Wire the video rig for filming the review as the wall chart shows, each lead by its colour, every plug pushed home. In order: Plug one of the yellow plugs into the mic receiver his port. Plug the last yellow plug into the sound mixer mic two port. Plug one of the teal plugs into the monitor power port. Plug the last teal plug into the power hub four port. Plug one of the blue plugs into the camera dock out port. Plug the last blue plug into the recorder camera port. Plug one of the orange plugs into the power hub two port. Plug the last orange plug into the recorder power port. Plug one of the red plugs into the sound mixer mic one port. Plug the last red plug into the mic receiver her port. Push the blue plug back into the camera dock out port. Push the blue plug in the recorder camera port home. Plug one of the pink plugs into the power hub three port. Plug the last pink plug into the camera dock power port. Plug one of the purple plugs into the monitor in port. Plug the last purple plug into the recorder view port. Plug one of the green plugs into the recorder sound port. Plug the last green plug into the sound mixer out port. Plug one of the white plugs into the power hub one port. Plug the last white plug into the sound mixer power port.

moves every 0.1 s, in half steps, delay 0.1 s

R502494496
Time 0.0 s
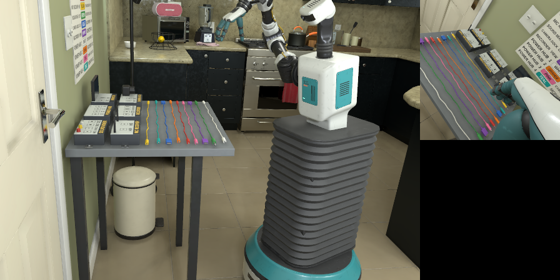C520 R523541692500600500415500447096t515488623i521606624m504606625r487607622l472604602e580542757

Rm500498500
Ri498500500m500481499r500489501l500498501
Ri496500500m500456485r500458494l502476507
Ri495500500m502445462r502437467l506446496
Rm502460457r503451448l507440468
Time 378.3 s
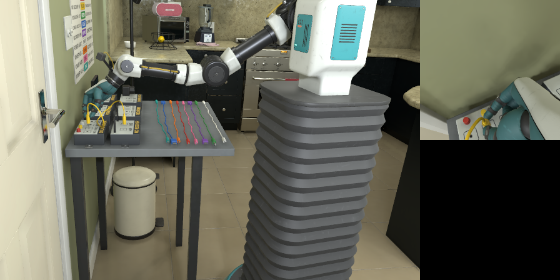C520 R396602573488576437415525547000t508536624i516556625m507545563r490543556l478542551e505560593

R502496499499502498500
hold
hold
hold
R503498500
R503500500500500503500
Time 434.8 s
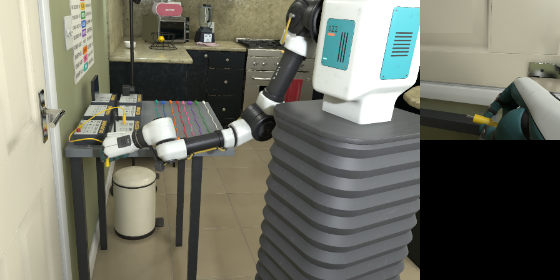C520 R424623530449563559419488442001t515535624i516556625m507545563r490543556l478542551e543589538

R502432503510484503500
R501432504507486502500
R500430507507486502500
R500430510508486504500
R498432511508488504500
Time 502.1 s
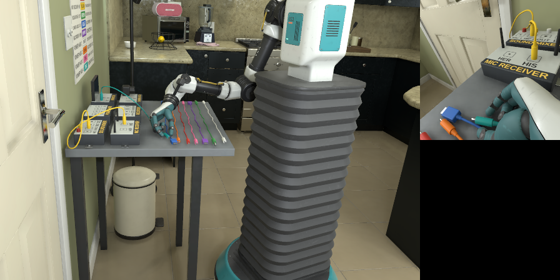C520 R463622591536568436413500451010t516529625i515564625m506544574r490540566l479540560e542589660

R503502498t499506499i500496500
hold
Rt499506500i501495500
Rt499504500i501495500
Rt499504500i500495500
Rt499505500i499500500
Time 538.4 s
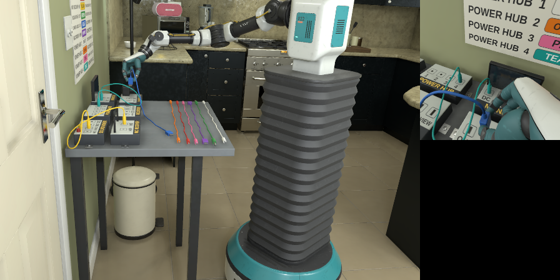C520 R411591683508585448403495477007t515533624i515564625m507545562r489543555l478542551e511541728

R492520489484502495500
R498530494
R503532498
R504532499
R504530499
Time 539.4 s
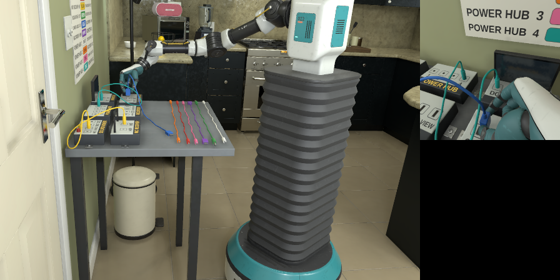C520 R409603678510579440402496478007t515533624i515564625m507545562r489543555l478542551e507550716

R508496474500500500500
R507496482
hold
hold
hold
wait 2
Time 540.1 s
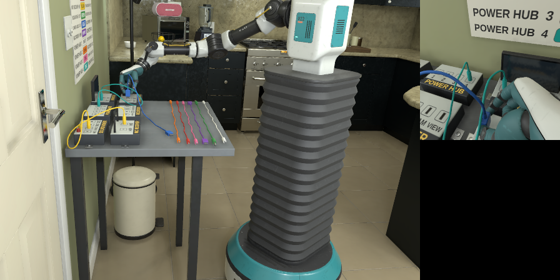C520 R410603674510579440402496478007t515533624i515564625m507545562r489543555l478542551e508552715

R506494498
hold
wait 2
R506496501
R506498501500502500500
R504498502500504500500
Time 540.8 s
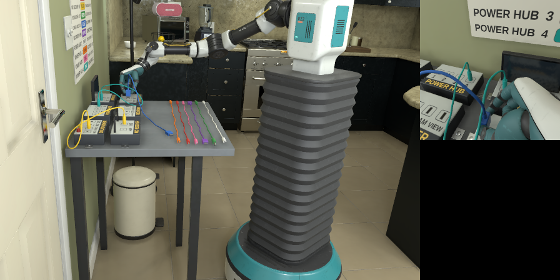C520 R410603674510579440402496478007t515533624i515564625m507545562r489543555l478542551e509552716

R504500502500504500500
R504498502500504500500
R506498501499504498500
R506498501499504498500
R506500501500504500500
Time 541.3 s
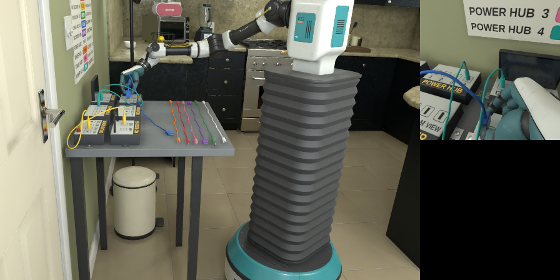C520 R410604674509579439402497482007t515533624i515564625m507545562r489543555l478542551e510552717

R504500502500504500500
R504498502500504500500
R506498501500504500500t501514496i502486496
R506498501
R506498501500502500500
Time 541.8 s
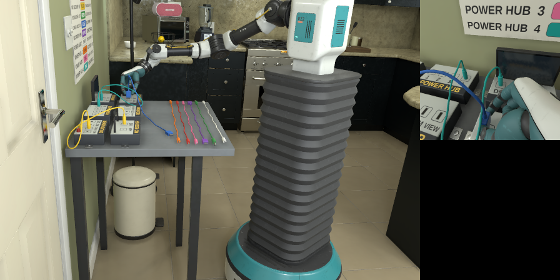C520 R411605675507579439401497485007t515533624i515564625m507545562r489543555l478542551e511553719

R503496500
hold
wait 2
R503498498
R505502496500502500500
R505504496
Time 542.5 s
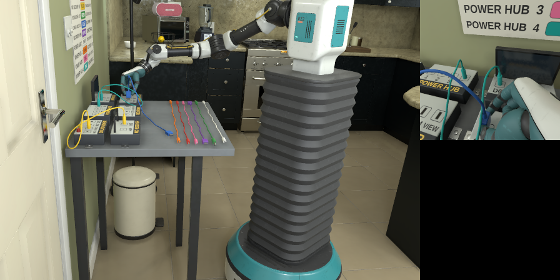C520 R411605675507579438401497486007t515533624i515564625m507545562r489543555l478542551e511553719

R505506496
R504504499
R506506501t501515495i502483495
Rt502519493i503480493
Rt502522492i504477491
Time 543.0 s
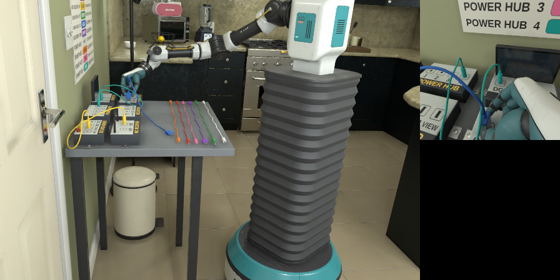C520 R411606675506579439401497486007t515533624i515564625m507545562r489543555l478542550e511554718

Rt503525490i505474489
Rt503527489i505472488
Rt504530486i506469486
R506506501
R508510501
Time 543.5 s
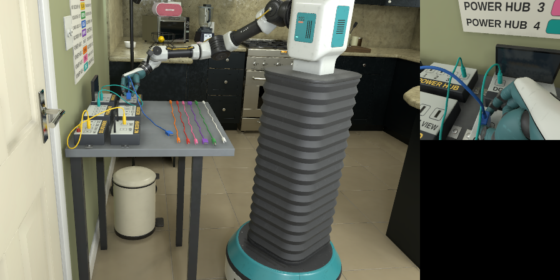C520 R411606675506579439401496486006t515534624i516563625m507546563r489543555l478542550e511554718

R510516503
R510520503
R508524504
R510528503
R510530503
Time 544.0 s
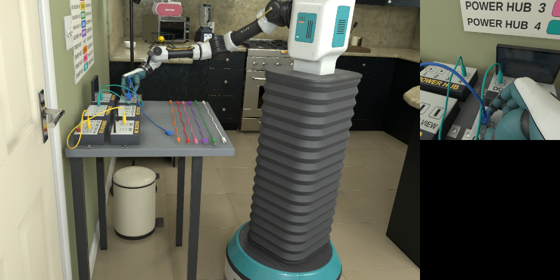C520 R411607675505580440401495486005t516534624i515563625m507546563r490543555l478542550e511554718

hold
hold
hold
R507522502
R504514502
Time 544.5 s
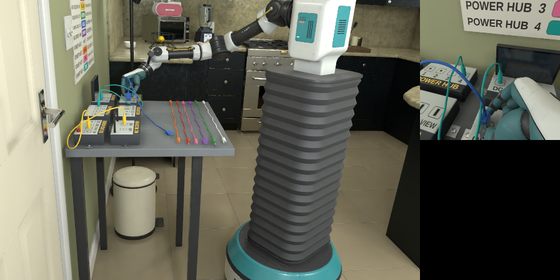C520 R411607675504580441401494486005t517535623i515564625m507546563r490543555l478542550e511555717

R503508500
hold
hold
Rt501522491i504476490
Rt500508498i501491498
Rt500499500i500501500
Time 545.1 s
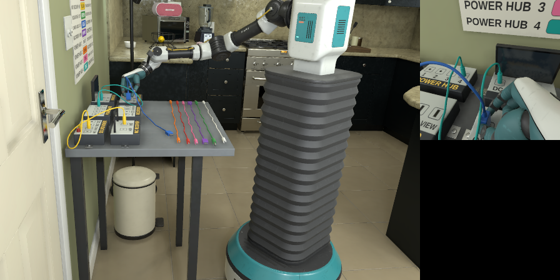C520 R411607675504580440401496487006t517534623i515564625m507546563r490543555l478542550e511555717

Rt500497500i500503500
Rt500495500i500505500
Rt499492500i500505499m500498504r500498504l501498503
Ri500503500m500499506r500499503l501498506
Rt499496501i500499500m500500506r500498507l501497507
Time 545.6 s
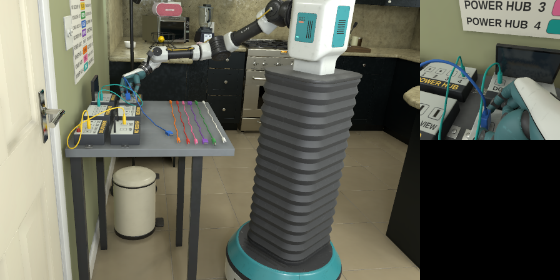C520 R411607675504580440401496487015t516527624i515570625m507544565r490542557l479540551e511555717

Ri500499500m500500506r500499504l500499509
Rm500500502l499500508
R504506505m500500502r500500502l499501507
R501494512m500500502r500500502l499501505
R502482519r500500502l499501504
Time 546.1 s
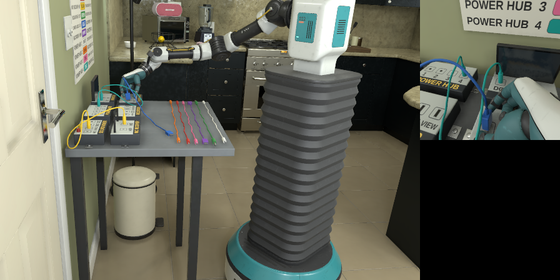C520 R411607674504580440401496487018t515524625i515570625m507544571r490541564l479538561e511555717

R501474524m499500502r500500502
R502472523l499501502
R504478515m500500501
R504488509
Rm500500501l499501500
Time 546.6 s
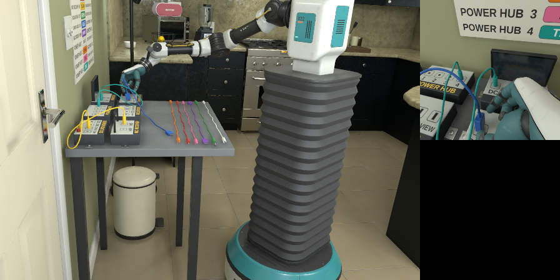C520 R410603678506579439401497486018t515524625i515570625m506544573r490541567l478539564e511551721

Rl500501499
Rl500501498
R505498496500500500500l500500498
R502500493504500499500l500500497
R501500492507500500500
R502500489509498498500
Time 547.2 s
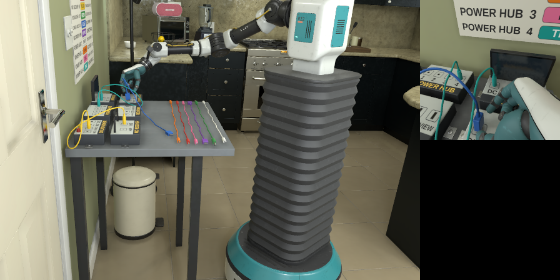C520 R410603678506580440401497486018t515524625i515570625m506544574r490541567l478540561e511551721

R502500489509498498500l501499498
R502500489510498500500
R500498490508500501500l501499499
R500496490508500501500
R500498490510500500500
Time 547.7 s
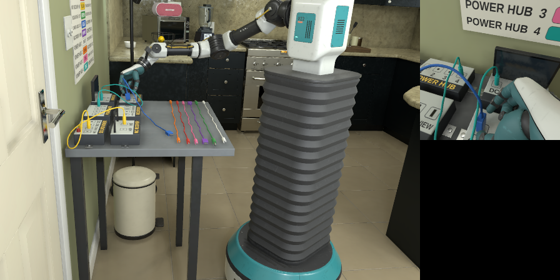C520 R410604676507584447401499485018t515524625i515570625m506544574r490541566l479539559e510553718

R501500492510498500500
R501502492507498500500
R501504492507498500500
R504506489
R504508492
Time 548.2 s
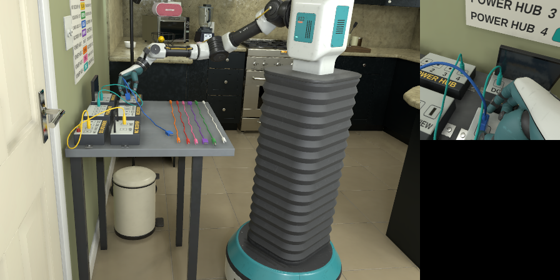C520 R409605674508588453401500484018t515524625i515570625m506544574r490541566l479539559e509555714

R504504495
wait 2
R504496499
hold
Rt500506500i500496500
hold
Rt500506500i500496500
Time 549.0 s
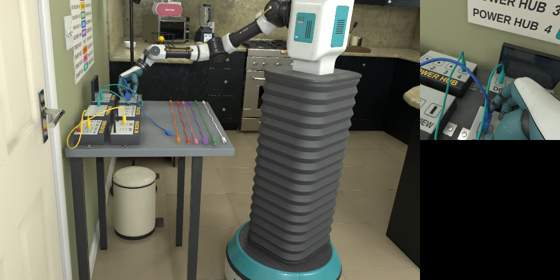C520 R409607674508588453401500484016t515525625i515569625m506544574r490541566l479539559e509556713

Rt500505500i500496500
Rt500505499i500496500
Rt500500499i500495500
Rt501515495i502486496m500500499r500500498l500500499
Rt503529489i505473489m500500497r500500497l500500497
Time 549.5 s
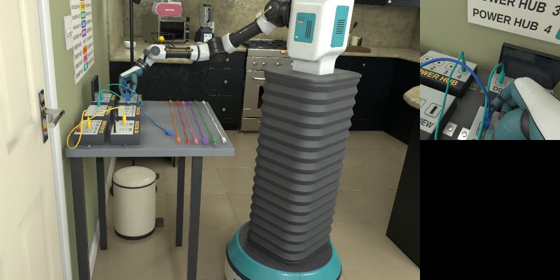C520 R409607674508588453401500484009t515530624i515564626m506544574r490541566l479539559e509556713

Rt505540481i507465481r500500497
Rm500500497r500500497l501500497
R503494500m500500497r500500497
Rm500500497r500500497l501501498
Rm500500497r500500497l500500498
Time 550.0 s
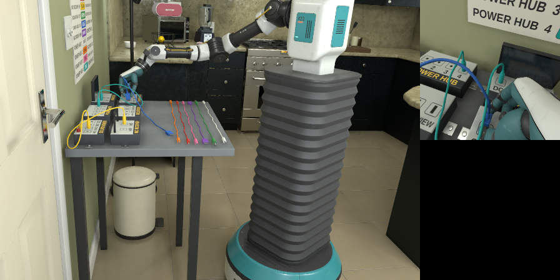C520 R409607674508588453401501484006t516532624i516562625m506544570r490540562l479540555e510556713

Rt505539480i507465481m500500497l500500498
Rm500500497r500501497l500500498
hold
Rm500500497r500501498l500501498
hold
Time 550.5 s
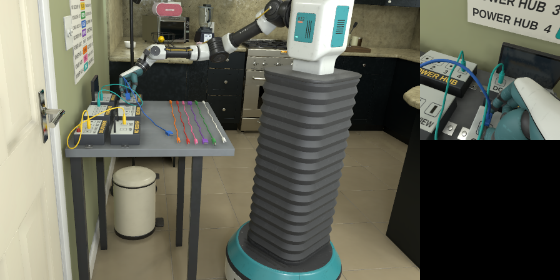C520 R409607674508588453401501484006t516533624i516562625m506544566r490541558l479540552e510556713

Rt504539480m500501498r500501499l500501499
R504498499
R507498500
R510498500r499501499l500501500
R511500502
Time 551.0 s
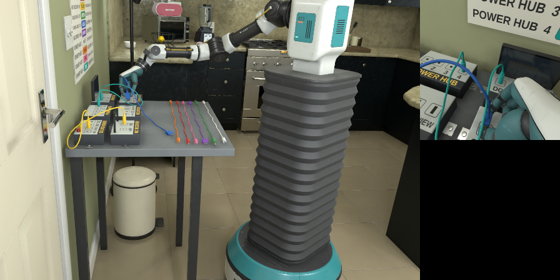C520 R410606674508588453401500484006t515533624i516562625m506545563r490542557l478541551e510556713

R511504502
R510508503
R510512503
R510516503
R510520503
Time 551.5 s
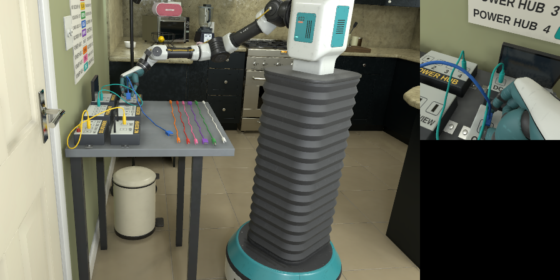C520 R410607674507588453401499484006t514533624i516562625m506545563r490543556l478542551e511556715

R510524503
R508522501
R509520498
hold
hold
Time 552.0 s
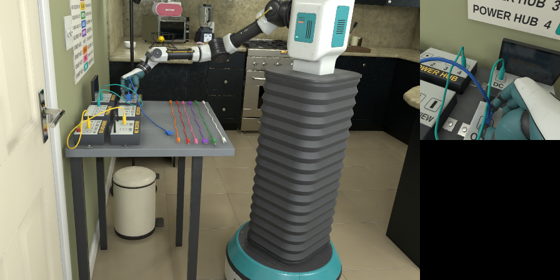C520 R411609674507588453401499484005t516534624i516563625m506545563r490543556l478542551e511557714

hold
R506508501
R503498498
R500494497
R500494497
hold
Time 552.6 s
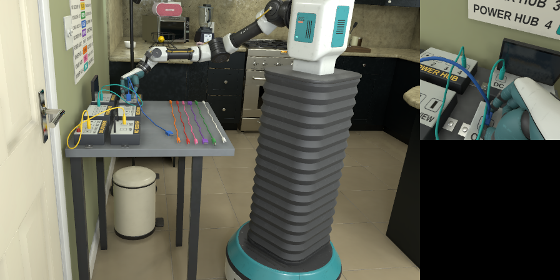C520 R411609674508588453401500484005t516534624i516563625m506545563r490543556l478542551e511557714

hold
Rt502521493i503480493
Rt501500500i500499500
Rt500498500i500502500
Rt500497500i500504500
Rt500492500i500507500m500500502r500499502l500499501
Rm500501504r501497503l501498505
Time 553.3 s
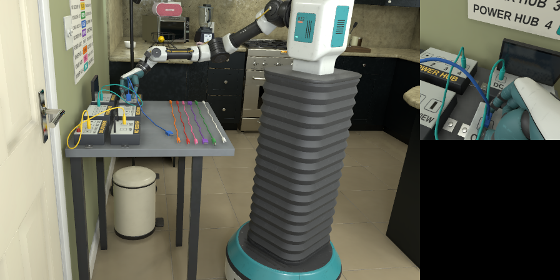C520 R410609674508588453401500484010t516530624i515565625m506545563r490543556l478542551e510557714

Rt500495500i500502500m500498508r500498506l500499503
Rt500499500m500498508r500499504l501498505
Rm500499506l501499504
Rm500500502r500500502
R504486502t499501500m500500502r500500502l500500502
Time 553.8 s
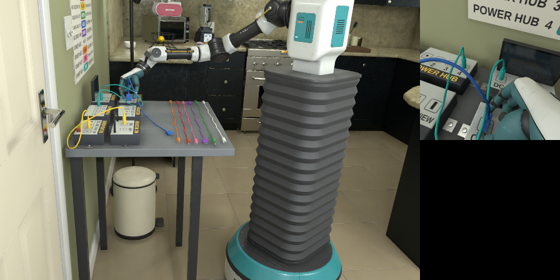C520 R410609674508588453401500484018t516524625i515570625m506543572r490540562l479539557e510557714

R502468509r500500502l500500502
R503446510r500500502
R506428505r500500502
R514414495497498500500
R516398485496496498500
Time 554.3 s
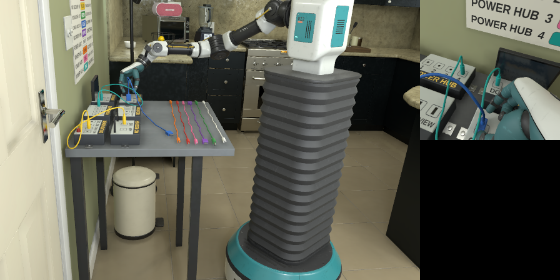C520 R410600676508588453401500484017t515524625i515570625m507543574r490540565l478539560e510552719

R519386478496494498500
R519382476496494498500
R521384472494494499500
R528388464493492498500
R540406447493490498500
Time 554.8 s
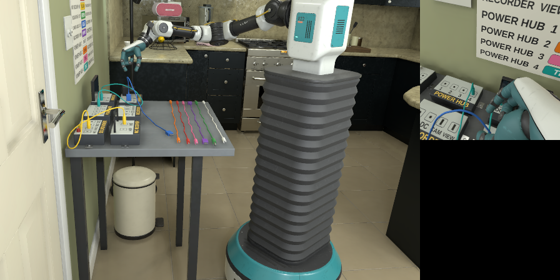C520 R414574671511586451402500480017t515524625i515570625m507543574r490540566l479539560e509537729

R554434429492490496500
R563466415489488496500
R567492407489488496500
R568510404489486496500
R568518404489488496500
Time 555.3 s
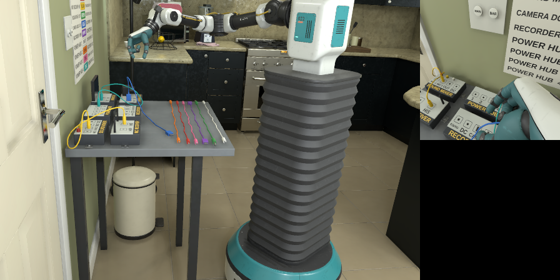C520 R427561653518582446404501471017t515524625i515570625m507543574r490540566l479539560e509530732

R568520404489488496500
R569520403489488496500
R569520403489486498500
R567522407490486497500
R564532409490488497500
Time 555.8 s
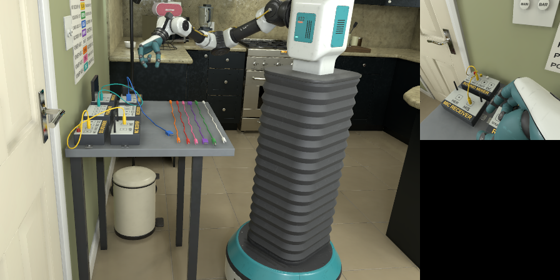C520 R444566630526576441408501461017t515524625i515570625m507543574r490540566l479539560e511552721

R559546415490490497500
R551562429493490498500
R542574443493492498500
R533584457496494498500
R526592468496496498500
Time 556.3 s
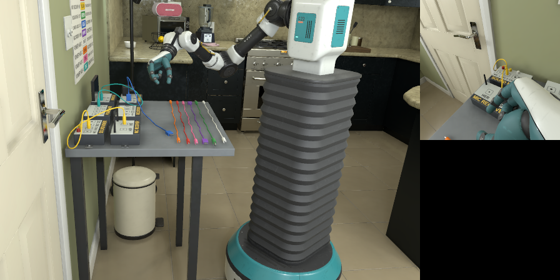C520 R457578610533572439412501453017t515524625i515570625m507543574r490540566l479539560e520572702

R521594474497496500500
R519594476497496500500
R519590476497498500500
R518586477497498500500
R516572481
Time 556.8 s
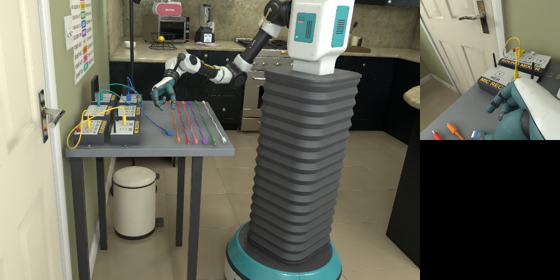C520 R462602603537569438414500449017t515524625i515570625m507543574r490540566l479539560e531582692

R514556485498498501500
R510536490
R505516496500500500500
hold
hold
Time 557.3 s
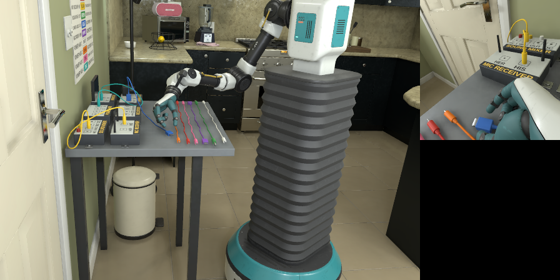C520 R465615600537568437414499448017t515524625i515570625m507543574r490540566l479539560e535585688

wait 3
R502496499
hold
hold
R500508493
R498520487
R498522487
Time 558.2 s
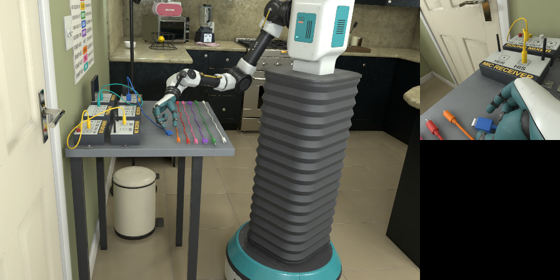C520 R464617599538568437414500448017t515524625i515570625m507543574r490540566l479539560e535585686

R498518491500500500500
R502514496
R503510500
R503508500500500500500
R503508500
